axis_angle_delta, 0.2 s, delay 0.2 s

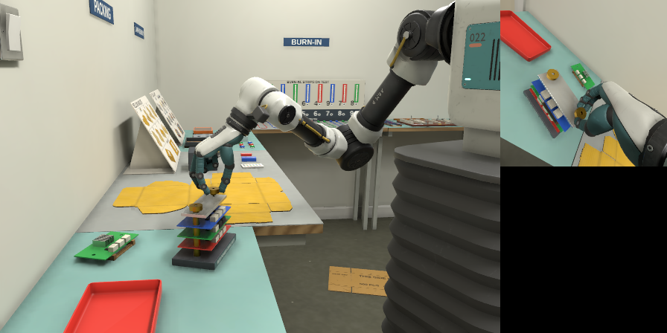R 429 -366 932, 0 -1 -100, 97 -25 0, 18, tips 17 30 124, 24 63 126, 7 64 125, -10 41 57, -22 41 52. Base. Camera 757 499 1190, -42 -88 -22, -90 43 0

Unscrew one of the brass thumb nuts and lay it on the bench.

position: -0.1 0.0 -0.1; rotation: 0.02 0.00 1.00 40.1; gripper: 0.3; thumb: 0.0 1.4 -0.4; index: -0.1 -0.8 -0.2; middle: -0.1 -0.6 -0.2; ring: -0.1 0.1 -0.1; little: 0.0 0.1 -0.1
base: 0.0 0.0 0.0
